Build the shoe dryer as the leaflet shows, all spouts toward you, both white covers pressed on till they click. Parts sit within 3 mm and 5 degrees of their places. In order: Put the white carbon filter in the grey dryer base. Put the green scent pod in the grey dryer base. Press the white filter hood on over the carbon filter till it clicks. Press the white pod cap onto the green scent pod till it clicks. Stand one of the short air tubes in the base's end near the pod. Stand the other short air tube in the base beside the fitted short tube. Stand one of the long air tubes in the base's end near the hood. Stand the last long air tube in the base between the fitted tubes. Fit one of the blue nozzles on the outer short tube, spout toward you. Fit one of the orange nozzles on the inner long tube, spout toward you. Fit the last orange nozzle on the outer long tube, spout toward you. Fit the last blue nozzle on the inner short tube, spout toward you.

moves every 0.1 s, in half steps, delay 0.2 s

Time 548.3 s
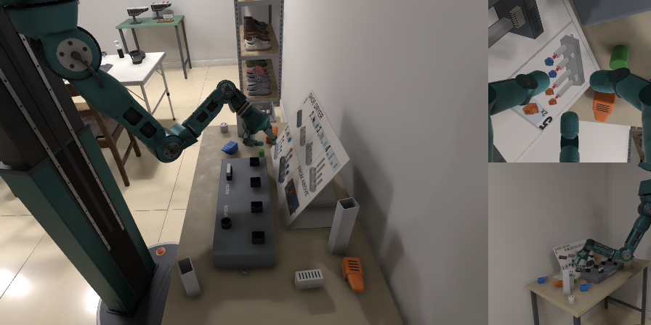C539 R516645460542587526440505580042t500471652i526515652m474515653e434616417

hold
hold
hold
hold
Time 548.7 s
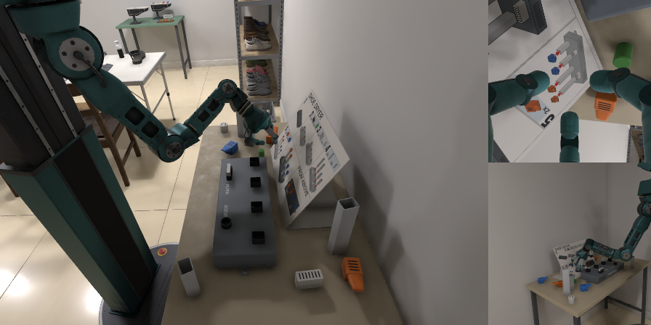C539 R515644460543587526440506580042t500471652i526515652m474515653e434616417

R493510514498504510500
R483516529493508522500
R478524541489514530500
R476530547487516532500
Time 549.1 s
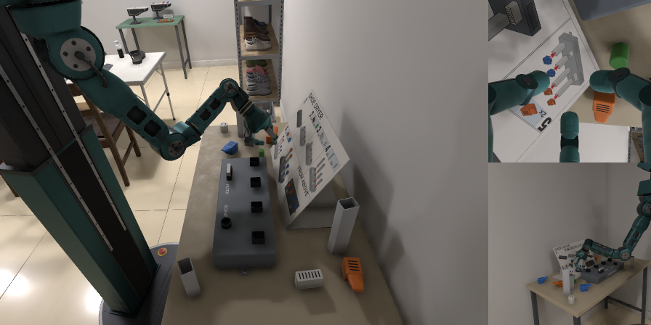C539 R514646463536590523442503581042t500471652i526515652m474515653e437614420

R481530539487516530500
R485526527487516524500
R489524516491510516500
R494522508496504508500
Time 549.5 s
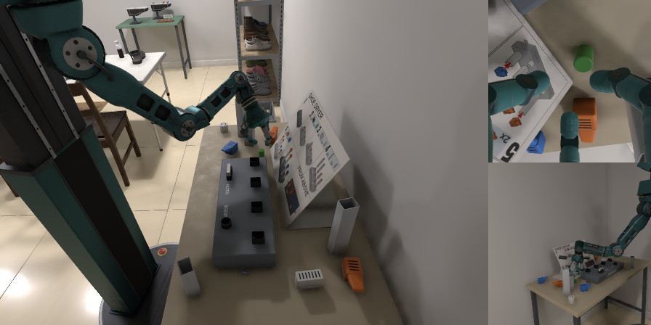C539 R509653471518598510452500588042t500471652i526515652m474515653e445604433

R498512502
hold
hold
R502514500
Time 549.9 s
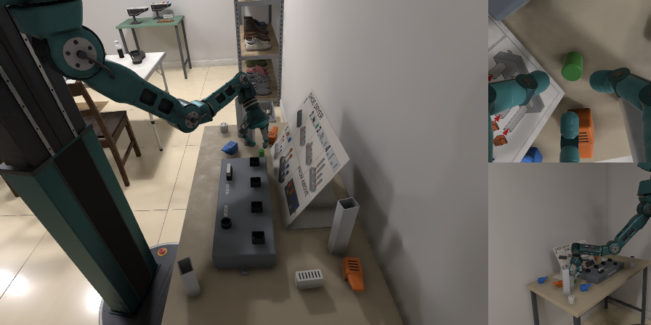C539 R508656472515599508454500589042t500471652i526515652m474515653e446602435

R504528500
R504532502
R502532502t500502500i498499500m503498500
R500528500t500504500i496498500m505497500
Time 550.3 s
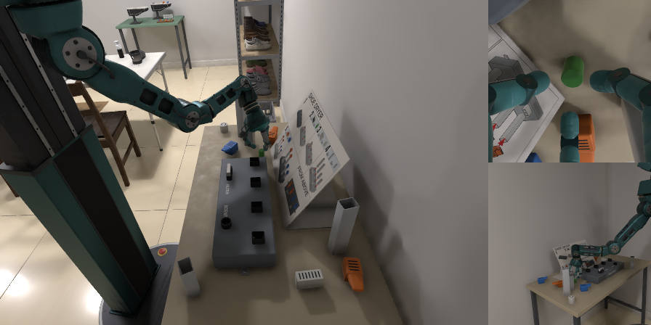C539 R509661472515599508454500589042t500471652i526515652m474515653e447602435

R500522500
R500516500t500504500i496498500m505497500
R500510500t500504500i496498500m505497500
Rt500504500i496498500m505497500
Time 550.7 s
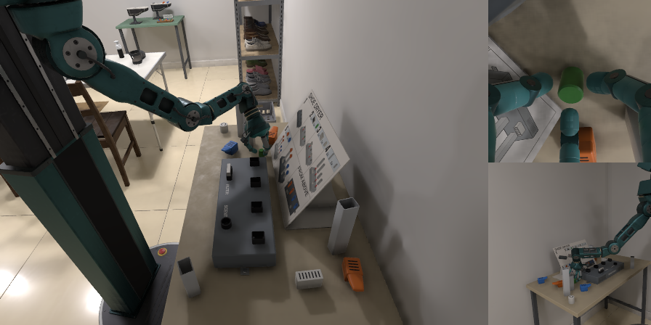C539 R509666472515599508454500589033t500475652i522513652m479512653e447601435

Rt500504500i496497500m505497500
R500500500t500504500i496497500m505497500
Rt500504501i496497500m505497500
Rt500499500i499499499m502499499
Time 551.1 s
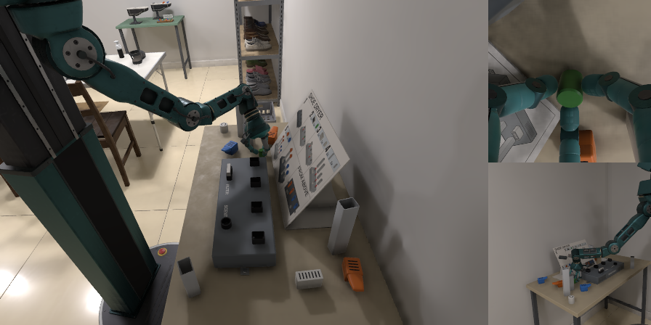C539 R509667472515599508454500589022t500480652i518510653m485509653e447601435

Rt500504498i494496497m507496496
R500498500t500508496i489494494m512493493
R500476500500498500500t500511495i486492493m514492492
R500448500500496500500
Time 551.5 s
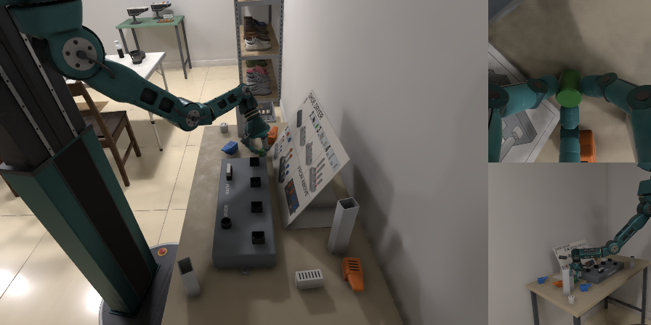C539 R509666472515599508454500589020t500480652i516510652m486508652e447601435

R500422498502492496500m512493493
R498408496504486494500
R495406482508484488500
R489416464511486482500
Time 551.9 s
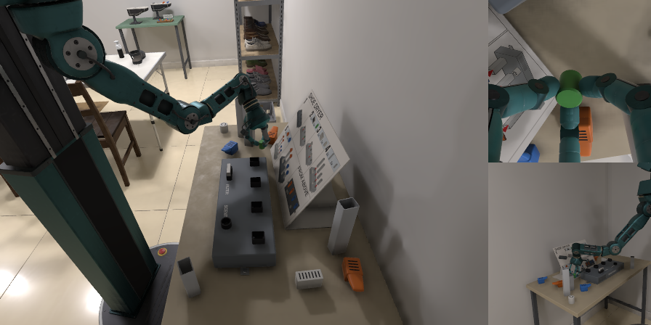C539 R508651472517598511448500585018t500481652i516509652m487508652e445604433

R476450435511490478500
R469482409511496476500
R466498397511500478500
R466502397507502480500
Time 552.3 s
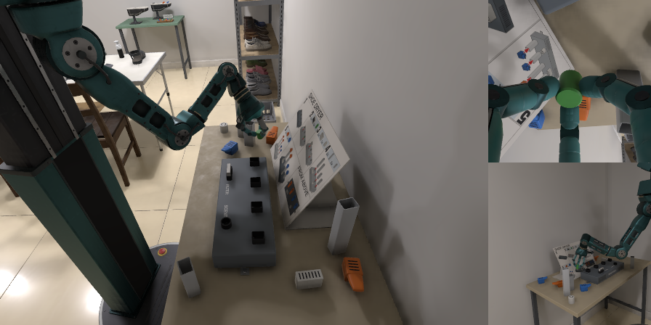C539 R505639459531593521442501581018t500481652i516509652m487508652e435615420

R468502399503504482500
R468502401501506486500
R467502403496508494500
R469500403494508500500
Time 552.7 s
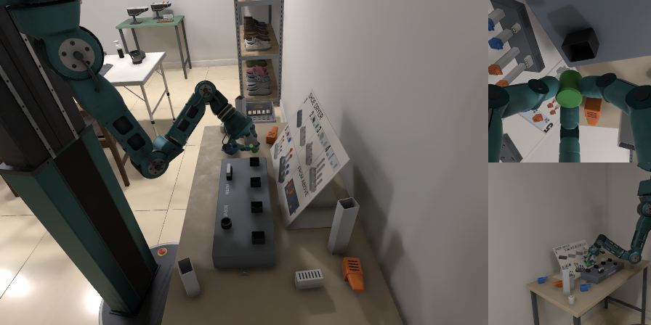C539 R498639437543587523444506583018t500481652i516509652m487508652e419623402

R469500403492510506500
R469500403490512512500
R469500403489514520500i488491493
R471500403489516524500i488491493
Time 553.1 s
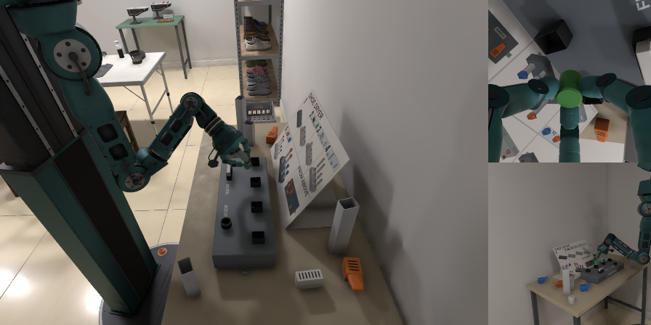C539 R491639415542590515450509586018t500481652i516509652m487508652e410624394

R472500401491518528500i488491493
R471500403495520528500i488491493
R471500403497522526500i488491493
R473500405499522522500i488491493m511493494
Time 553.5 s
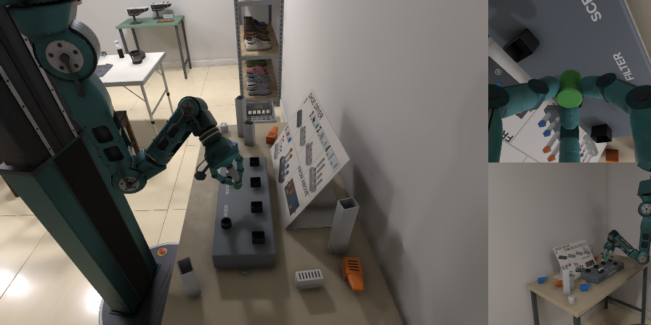C539 R484639393525597506461504592018t500481652i516509652m487508652e412624393

R477508419499518516500i488491493m511493494
R480520435500512510500i488491493m511493494
R487528460500508506500i488491493m511493494
R495530482i488491493m511493494
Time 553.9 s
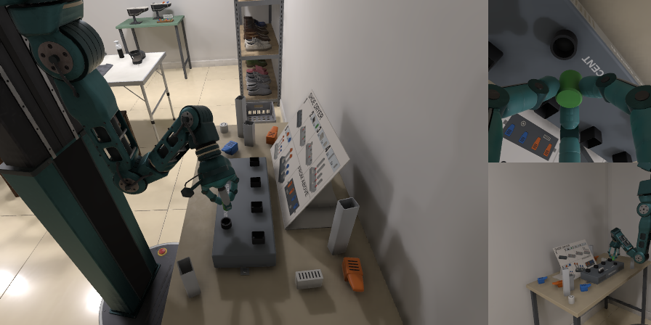C539 R478641375513599504473500596018t500481652i516509652m487508652e413624392

R498518494i488491493m511493494
R500506500i488491493m511493494
Ri488491493m511493494
Ri488491493m511492494
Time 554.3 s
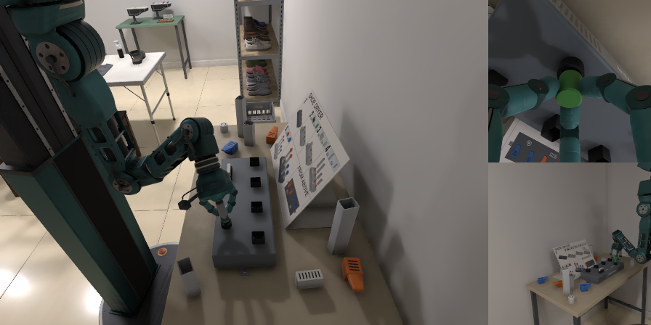C539 R477645372512599504474499597018t500481652i516509652m487508652e411624392

R500500500498500500500t500510495i488491493m511492494
R502504502496500500500i488491493m511492494
R504508504494500500500i488491493m511492494
R504510502i488490493m511492494
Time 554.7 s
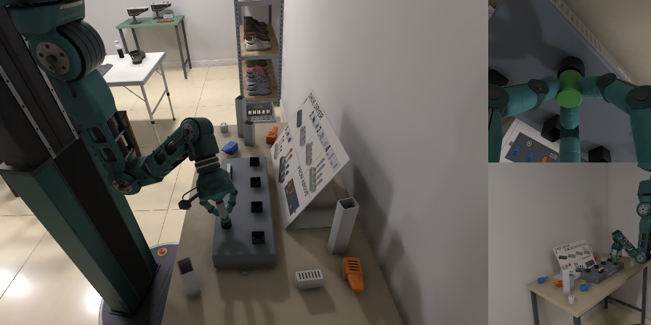C539 R477646372512599502474501597018t500481652i516509652m487508652e411624392

R502510500i488490493m511492494
R500508500i488490493m511492494
R500508500i488490493m511492494
R500510500i489490493m511492494
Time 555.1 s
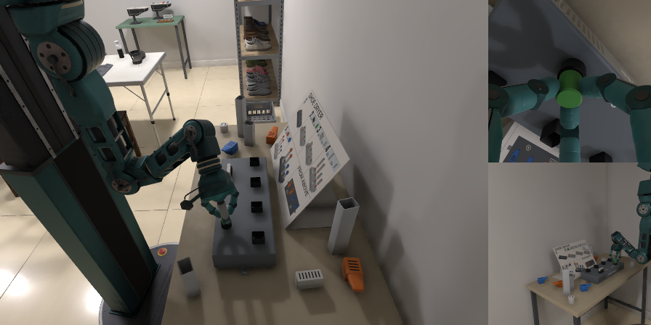C539 R478648373512599500474503597018t500481652i516509652m487508652e409624392

R500510500i489490493m511492494
R500510500i489490493m511492494
R500510500i489490493m511492494
R500506500i489490493m511492494
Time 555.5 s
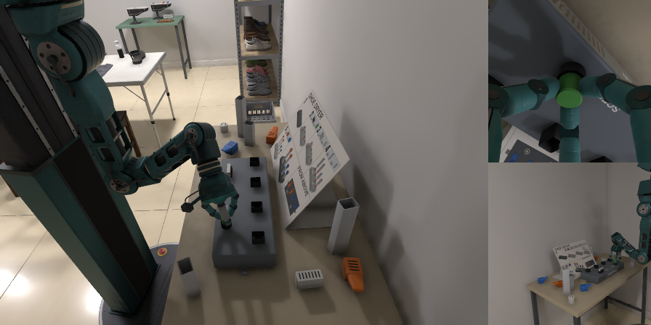C539 R478650373512599500474503597018t500481651i516509652m487508652e408624392

Ri489490493m511492494
Ri489490494m511492494
Ri489490494m511492494
Rt500509496i490491494m510493494
Rt500504499i495496498m504497498
Rt500499500i501500500m499500500
hold
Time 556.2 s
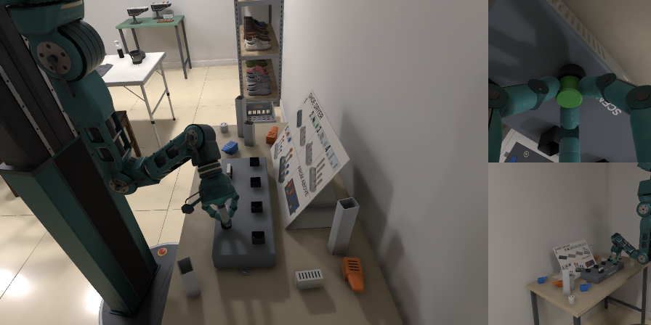C539 R478651373512599500474503597019t500481652i516509652m487508652e408624392

Rt500499500i502501500m499501500
Rt500498500i502501500m498501500
Rt500496500i503502500m497502500
Rt500494500i504502500m493504500
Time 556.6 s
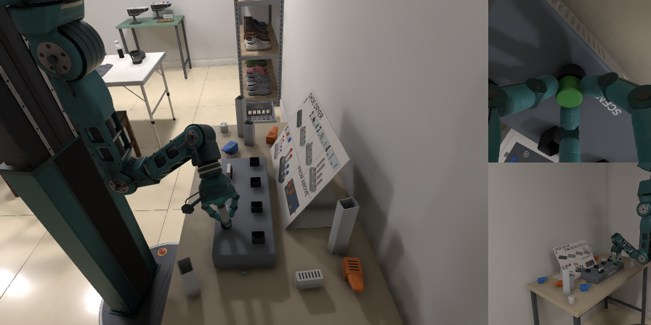C539 R478651373512599501474503597023t500479652i518510652m485509653e408624392

Rt500497500i504502500
Rm495503500
hold
hold
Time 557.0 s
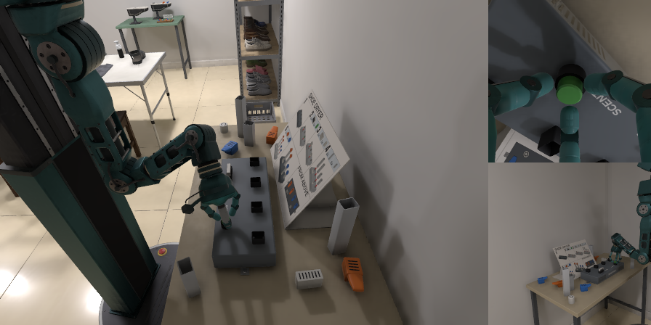C539 R478651373512599500474503597034t500474652i522513652m479512652e408624392

R500472500500502500500t500496500i504502500m496502500
R504446496500506494500t500492500i507504500m494504500
R527444481499516480500
R553452464497528468500
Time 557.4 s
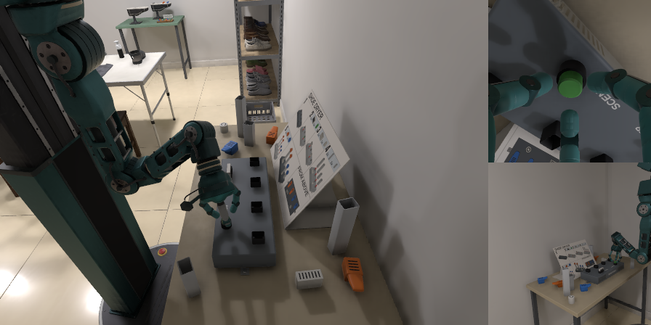C539 R478645372514599500476503597042t500470652i526515652m475515652e411624392

R572472451495530462500i501501500
R582492443495528462500
R588500439499528466500
R590502439503526474500
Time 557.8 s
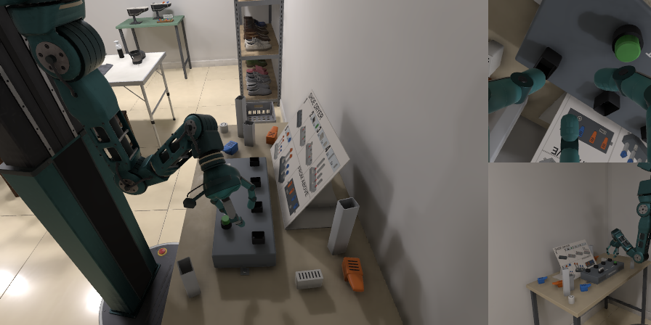C539 R494638362539592492499509600050t500466652i529517652m471517653e417624391

R592502439508524486500
R592500439512522496500
R592500439514522505500
R590502439516522509500
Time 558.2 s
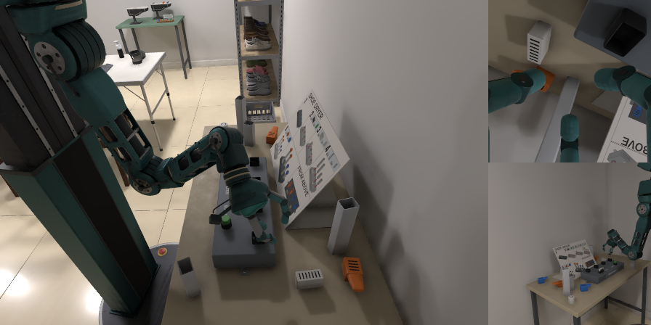C539 R514638349548587489518502598050t500466652i529517652m471517653e434620386

R584514443518522509500
R574532451518522507500
R543554472512520502500
R514566491508514498500
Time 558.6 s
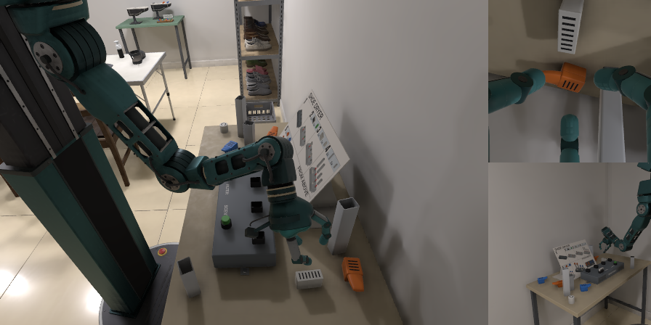C539 R532642337540591494534491593051t500466652i529517652m471517653e456608376

R500560500504508496500
R498544502
R500524502500502498500
hold
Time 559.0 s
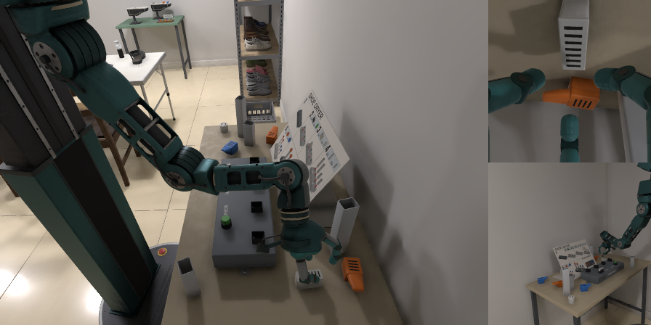C539 R534654335541591495541487590051t500466652i529517652m471517653e456607376

hold
hold
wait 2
R498516500
R500530500
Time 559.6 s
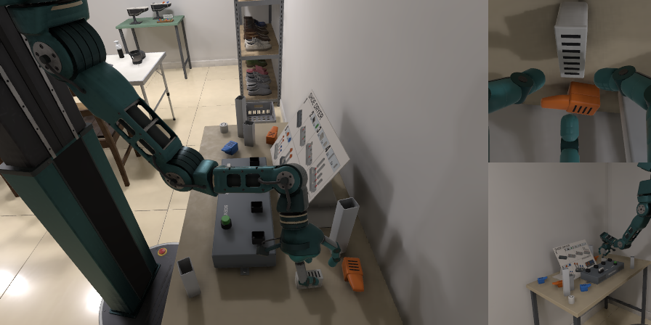C539 R534655335542591494542487590051t500466652i529517652m471517653e456608376

R500536500
R500536500500502500500t500502500i498499500m503499500
R498534500t500504500i496498500m504497500
R500526500
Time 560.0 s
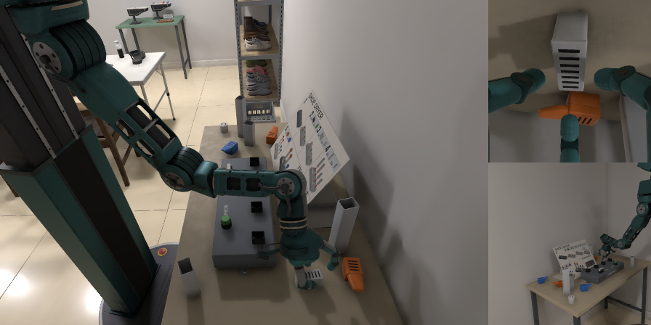C539 R534661335541591494542486590050t500466652i529517652m471517653e455608376

R500518500t500504500i496498500m504497500
R500512500t500504500i496498500m504497500
R500508500t500504500i496498500m504497500
R500502500t500504500i496498500m505497500
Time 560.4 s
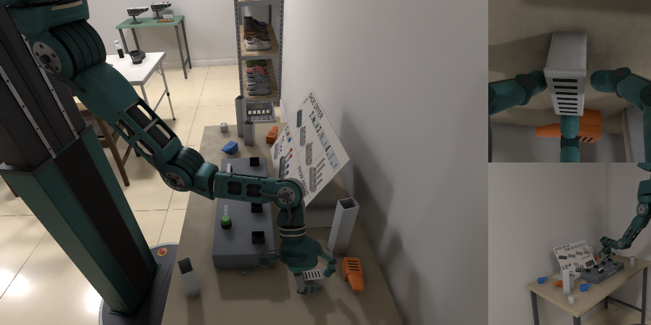C539 R534667335541591494542487590040t500471652i525514652m476514653e456608376

Rt500504500i496498500m505497500
Rt500504500i496498500m505497500
Rt500504500i496498500m505497500
Rt500502499i496498498m504498498
